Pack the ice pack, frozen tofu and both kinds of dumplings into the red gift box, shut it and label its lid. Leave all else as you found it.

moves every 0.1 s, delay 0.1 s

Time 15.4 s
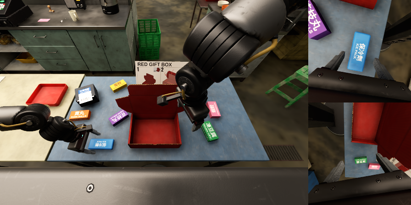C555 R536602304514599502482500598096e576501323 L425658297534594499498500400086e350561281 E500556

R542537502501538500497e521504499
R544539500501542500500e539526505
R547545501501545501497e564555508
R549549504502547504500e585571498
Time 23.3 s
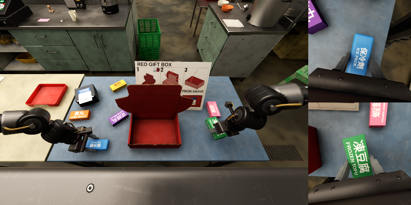C555 R581646309496599517597500524054e639550298 L421661297534594500499500400055e349562278 E500556

L487459500
L487465499
L491476499
L495489500
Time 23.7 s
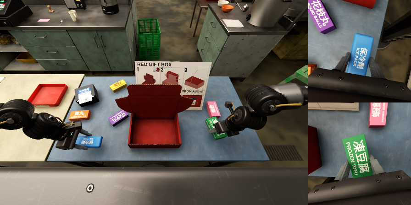C555 R581646309496599517597500524054e639550298 L417648297534594500499500400055e345555271 E500556

L499496501
hold
hold
L507498501500501500500e503497510
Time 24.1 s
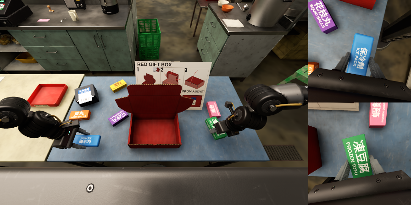C555 R581646309496599517597500524054e639550298 L416647297534594500499500400055e345554270 E500556

L517496502500502500500
L534492506500505500500
L549490509500507500500
L560488511
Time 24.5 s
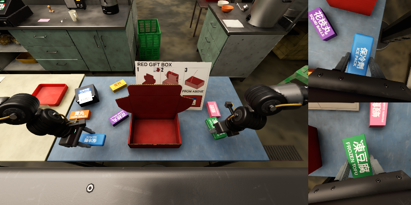C555 R581646309496599517597500524054e639550298 L428644299534594497493500400055e351555285 E500556

L564487512500499500500e546501571
L565486513500485499500e555498569
L563486514500472499500e565495566
L559488513500466499500e574494562
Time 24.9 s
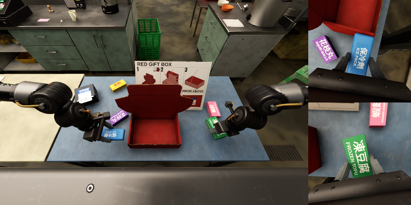C555 R581644309496599517597500524054e639549298 L454638304534594503510500401055e372553312 E500556

L553490513500465500500e585486557
L543494510500464500500
L533496509500463500500
L527498507500461500500
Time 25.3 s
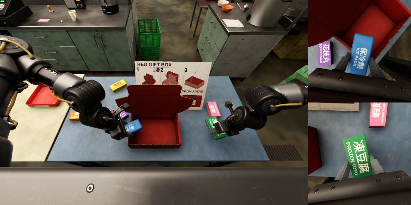C555 R581646309496599517597500524054e638550298 L472637308528594519556500417055e407549331 E500556

L525498507500461500500
L524499507500461500500
L522501507500461501500e595473494
L519504506500461501500e581480488
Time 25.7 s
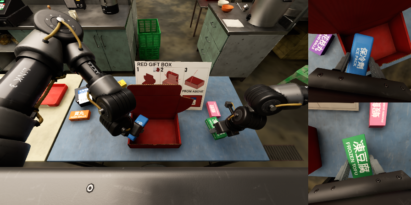C555 R581646309496599517597500524054e638550298 L481637311515594530590500457055e446537335 E500556

L517507505500463500500
L516516506500472500500
L515528507500481500500
L511540507
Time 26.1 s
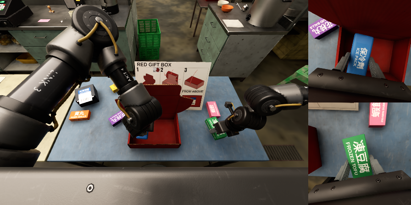C555 R581646309496599517597500524054e639550298 L489646314500594534600500498055e464540331 E500556

L505546506500497499500e495548501
L501542504e486550501
L499531502e487539499
L498522500
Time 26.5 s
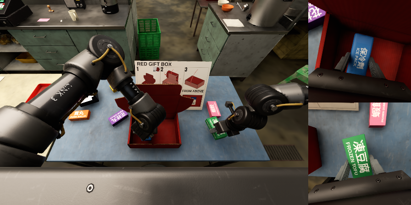C555 R581645309496599517597500524054e639549298 L490659316500594534600500499055e461557331 E500556

L499517499501500500515
L500509499
hold
hold
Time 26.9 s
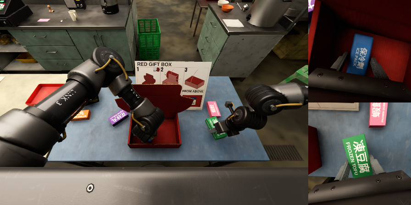C555 R581645309496599517597500524054e639550298 L490664316500594535600500499070e460561331 E500556

hold
hold
R493498499500501500500 L500492500
R484496499500502500500 L500482500
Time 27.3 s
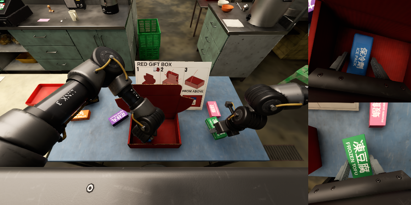C555 R580645309496599517597500523054e638550299 L490663316500594535600500499070e460561331 E500556

R468493499500503500500 L500467499
R454491498500504500500 L498456497
R446489497500505500500e420485560 L493451496
R444489497500505500500e401467557 L488453495499501500500e500450500
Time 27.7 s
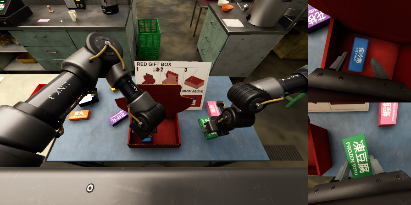C555 R564642308497599517598500518054e617547318 L489647315501594535600500499070e462547331 E500556

R442488497500506500500e390461547 L477462496500511500500e482457503
R441488497500506499500e394468530 L463477498500525500503e449478510
R442489497500506500500e412479516 L454489500500531500500
R446492499500505500500e426486506 L452496502500531500500
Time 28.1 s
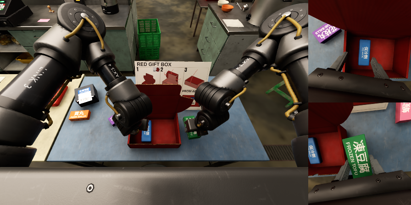C555 R541638308499598518599500510054e576535333 L476636314510594533596500473073e445536335 E500556

R451495500500505500500e442489501 L453501501500527500500e392512496
R456498501500504500500e452493498 L455502500499521501500e412485487
R457500502500504501500e458497496 L455499501500514501500e430464480
R459504503500504501500 L456498504501511500503e426472472
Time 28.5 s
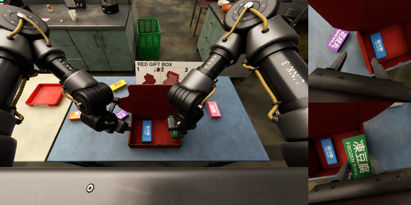C555 R523637308500598517600499504054e555532332 L458637315518594528584500445073e410533331 E500556

R465516504500504501500 L454500513500510499500e407495458
R470528506500503500500 L452503523500511499500e400510445
R479539507e492547502 L460506538500510499500e422522449
R490544506e504555502 L473508552500508500504e450529463
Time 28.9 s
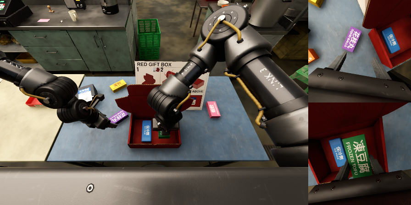C555 R511647311501599517600499500054e546542332 L441638323523594526575500434076e375534314 E500556

R501541504e509547501 L486509563500506501500e477533482
R505532504e506532499 L492509567500506501500e495525499
R503523502e505522499 L493510567500505500500e510513510
R500517500500500500515e506519499 L491510567500505500503
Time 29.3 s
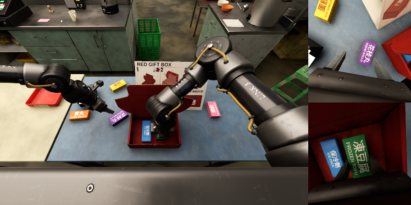C555 R510661312500599517600500500054e547557332 L435642349525594523570500428080e369544310 E500556

R500511499e505514499 L491510567501505500500
Re503508499 L493509566501505500500
L494510566501505500500
L494510567501505501503
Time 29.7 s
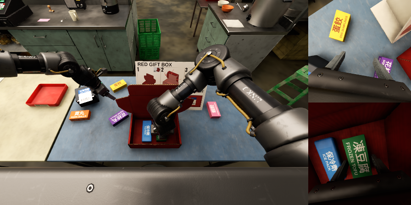C555 R510664312501599517600500500069e549561332 L432646376527594521564499423083e381547319 E500556

L495513562501504501500
R499500500 L497517555500504501500
L500520539
L505519522
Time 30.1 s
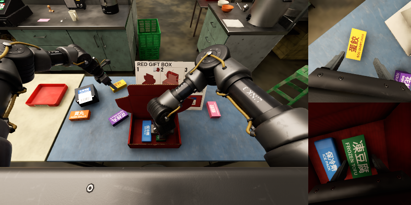C555 R510664312500599517600500500069e549561332 L431652397528594519560499420086e400555329 E500556

L505514508
hold
L501501499501500500500
hold
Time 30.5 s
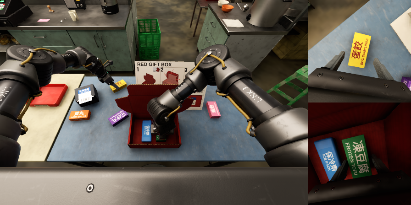C555 R510664312500599517600500500069e549561332 L432655399528594520560500420086e404559330 E500556

L501500500
hold
L501500500
L501500500
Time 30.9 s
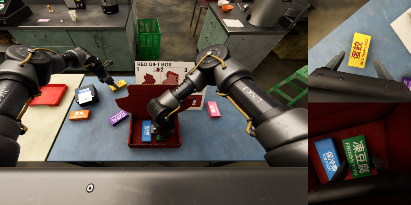C555 R510664312500599517600500500069e549561332 L432655399528594520560500420086e404559330 E500556

L501500500
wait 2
R500492500 L502503501
R500482500 L503507503
R500467499 L505510504
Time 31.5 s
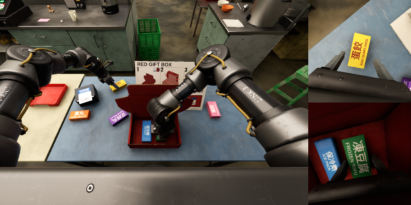C555 R510662312500599517600500500069e549558332 L433656400528594520560500420086e406560330 E500556

R502456497 L505511505
R509448495e503452502 L506513504
R521448495500500500503e512450501 L504512505
R540464499 L504511504
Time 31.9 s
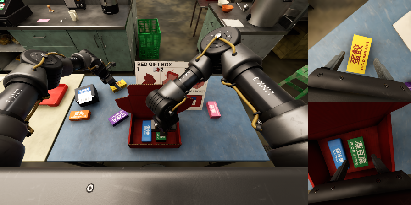C555 R514641310500598517600500500069e551541333 L435661402528594520560499420086e412565331 E500556

R557482504500500500505 L504508504501499500460
R567495507 L504506502501499501460
R569499508500500500503 L503502502500500501460
R568500508 L501500501500500500471
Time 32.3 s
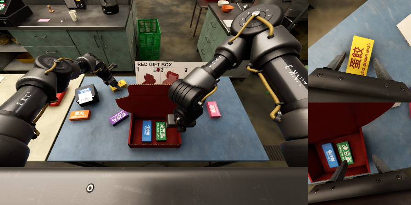C555 R534637312500598518600500500077e578537333 L436664403527594521561500420067e415568331 E500556

R567501508e591502476
R564504514e590503466
R561508521500500499505
R557512531
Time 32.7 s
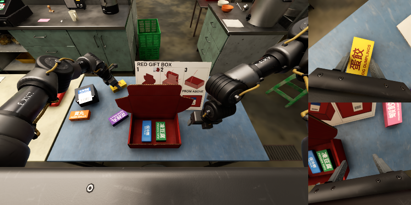C555 R564638318500598518600500500082e614539320 L436664403527594521560500420054e415568331 E500556

R553516536 L500498500
R551518540 L499491500
R549519540500500500504e531509470 L497481499
R542521537 L493468495
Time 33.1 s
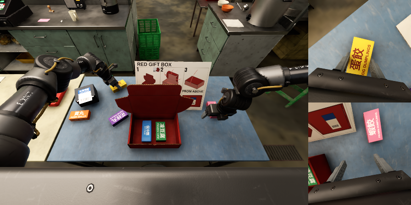C555 R582644331500599517600500500086e634544304 L436662403527594521561500420054e412565331 E500556

R534524531501499500500 L489459491
R520524520 L488462491
R507520510 L491473493
R499512504 L496486496
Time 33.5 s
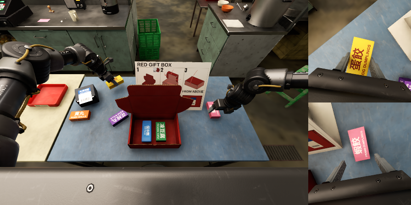C555 R595655341500599517600500500086e636549302 L432648400527594521561500420054e401553330 E500556

hold
hold
hold
hold
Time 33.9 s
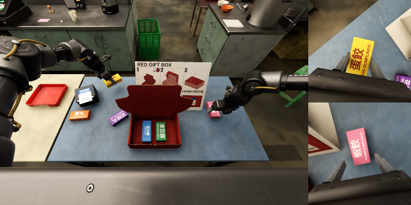C555 R594656342500598518600500500086e635550302 L432646400527594521561500420054e400552329 E500556

hold
hold
L499500500
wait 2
L499499499
hold
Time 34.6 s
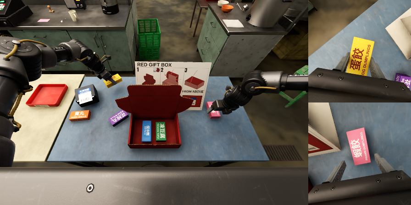C555 R594656342500598518600500500086e635550302 L431647400527594521561500420054e400552329 E500556

hold
R502502503 L500498492
R505505506500501500500 L500497481500501500500
R505509506e500511499 L500495463500502500500
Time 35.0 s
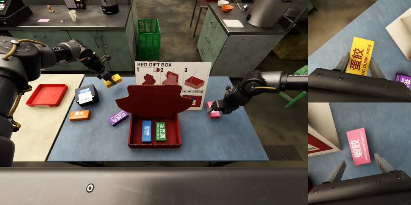C555 R595657342500598517600500500086e635551302 L431646397527594521560500420054e396551328 E500556

R503511504e499515499 L500493447500503500500
R501513503 L500492436500503500500
R500512503 L501491431499503499500e457486470
R500512502 L501492429499503499500e461488470
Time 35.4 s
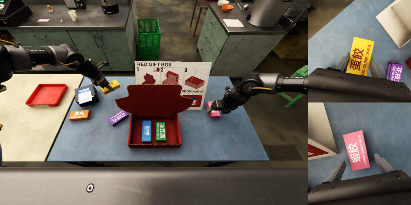C555 R596661345500598517600500500086e635555303 L431643377527594521558501418054e379545318 E500556

R500510501500500500460 L501492430499503500500
R500507501500500500460 L501491429499504500500
R500503500500500500463 L500492428499504500500
L500492429499503499500e471506468
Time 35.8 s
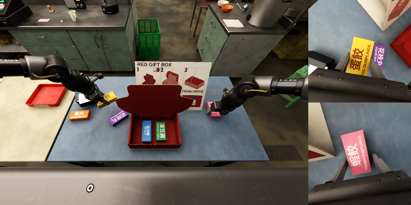C555 R596665345500599517600500500061e633557303 L431640348529594519554501416054e365543305 E500556

L503493431499503500500
L514493435499501500500
L529494444499498500500
L548496463499494500500
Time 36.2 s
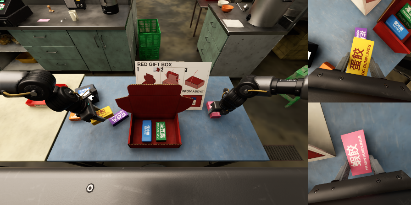C555 R596664345500599517600500500054e634557304 L434637322529594518552500415054e361545300 E500556

R501499501 L561498482499490500500e569496569
R501492501 L566499495499486500500e595489577
R501483500 L561500499500482500500e609484566
R500470496 L552499499500476500500
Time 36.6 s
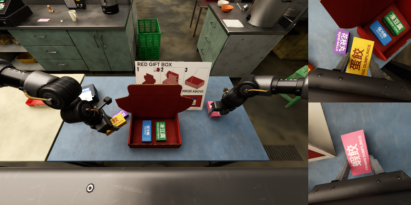C556 R596662345500599517600500500054e634555302 L457636314526594522565500424054e394541326 E500556

R500460492 L544499498500470500500
R500462491 L539499499500466500500
R500471494 L539500500501464500500
R500482497 L538503501500464500500e598491490
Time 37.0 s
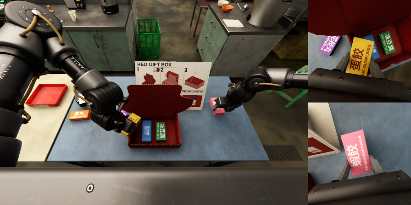C555 R596649343500598518600500500054e638548299 L475636315515594530590500456054e443532335 E500556

R500491499 L535507501500464500500e575502487
L527518502500471500500e549518490
L519533505500485500500e522538498
L510541505
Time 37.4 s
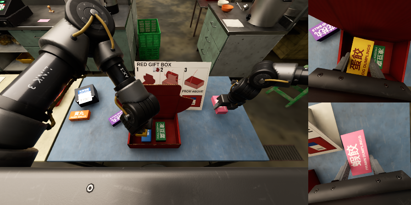C555 R596646342500599517600500500054e638546299 L487642315500594534600500498054e464538331 E500556

L504536505e490544503
L500528503
L499521500
L500514499501500500515
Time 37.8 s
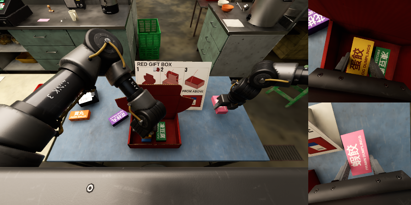C555 R596645342500599517600500500054e638546298 L490655317500594534600500499054e461552331 E500556

hold
hold
hold
L499500500
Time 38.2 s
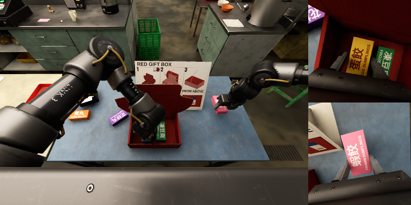C555 R596645342500599517600500500054e638546299 L490658317500594535600500499069e462554331 E500556

hold
hold
hold
R494496493499500500500 L500492500
R487493486497500500500 L500483500
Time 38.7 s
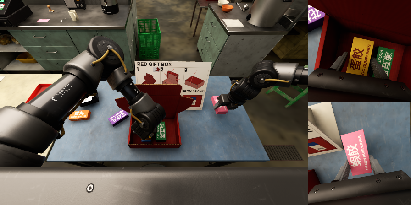C555 R596645342500599517600500499054e638546299 L490657317500594535600500499069e462553331 E500556

R475486473493500500500 L500469498
R466481462490500500500 L497459495500500500495
R459476453489500500500e479482521 L483456495
R456475451490500500500e475479524 L467462496500500500486
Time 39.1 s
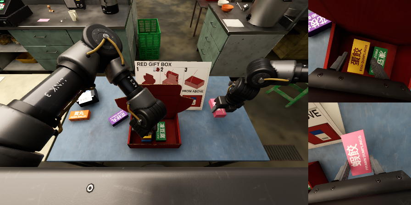C555 R585640331500600508600500499054e633542304 L489644316500594535600500499066e461540331 E500556

R454475451 L451475500
R452476454 L443488505499501500495
R446482461 L449494508500508500500
R440490470 L460493511501517500495
